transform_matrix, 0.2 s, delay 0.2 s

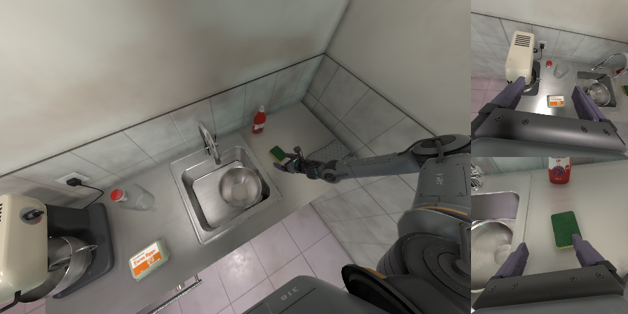R 436 -432 988, 69 11 -72, 18 -98 2, 88. L 273 513 1493, 71 -9 -70, -7 -100 5, 94. Base. Head -27 63. Camera 216 -28 1785, 40 -20 -89, -45 -89 0
right matrix: 0.703 0.183 0.687 0.436 0.147 -0.983 0.112 -0.432 0.696 0.022 -0.718 0.988; gripper: 0.088
left matrix: 0.705 -0.070 0.706 0.273 -0.012 -0.996 -0.087 0.513 0.709 0.052 -0.703 1.493; gripper: 0.094
base: 0.000 0.000 0.000
head: -0.467 1.106

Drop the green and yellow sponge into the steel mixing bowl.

right matrix: 0.696 0.203 0.689 0.436 0.143 -0.979 0.144 -0.480 0.704 -0.002 -0.711 0.990
left matrix: 0.706 -0.070 0.705 0.273 -0.012 -0.996 -0.087 0.513 0.709 0.052 -0.704 1.493
base: 0.000 0.000 0.001
head: -0.465 1.106
